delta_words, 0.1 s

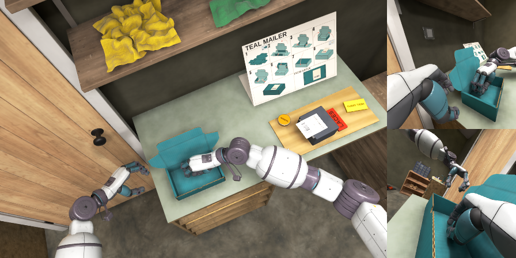R -179 1176 346, -45 89 -7, -89 -45 -2, 5, tips 23 49 150, 30 75 154, 6 74 155. L -366 1075 294, 50 85 15, -21 29 -93, 45, tips 21 -25 153, 30 -91 155, 6 -91 154. Base. Camera 1200, -13 90 42, 99 15 0

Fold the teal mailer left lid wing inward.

R right 3 down 16 near 2 tipright 1 open 44t503455505i500500500m500500500 L away 1 tipaway 0 open 1t500500500i500499500m500499500 B500500500
